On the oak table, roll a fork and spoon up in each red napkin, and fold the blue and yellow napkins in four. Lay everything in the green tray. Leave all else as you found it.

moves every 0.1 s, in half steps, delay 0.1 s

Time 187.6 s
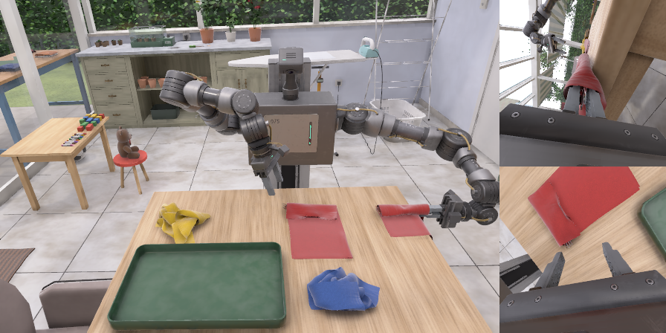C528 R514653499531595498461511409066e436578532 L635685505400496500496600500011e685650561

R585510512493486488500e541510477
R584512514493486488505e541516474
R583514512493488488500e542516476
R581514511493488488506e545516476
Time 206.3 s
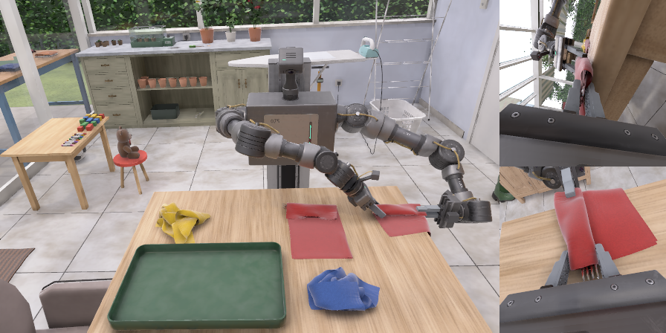C528 R603685505571571500499501400043e495616512 L634686506400494499494600500010e683663565

hold
L500500500499500498497
hold
hold
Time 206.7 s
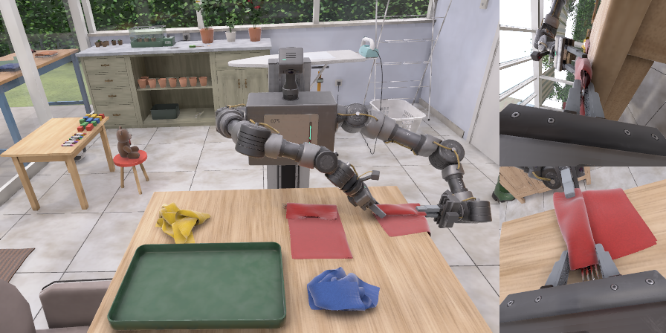C528 R603685505571571499499501400043e495616512 L634686506400495499495600499009e683663565

hold
R500502500500500500529
hold
hold
hold
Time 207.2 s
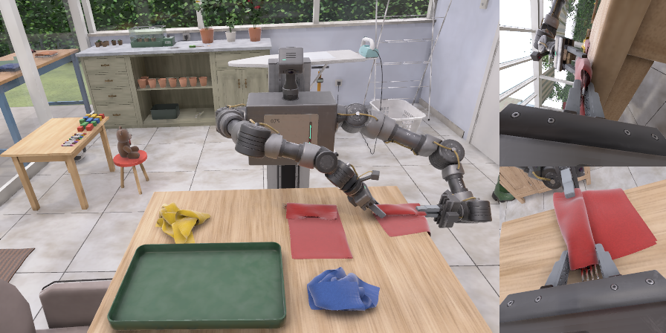C528 R603685505571570499499500400046e494616512 L634686506400495499495600499009e683663565

hold
hold
hold
hold
R493490501
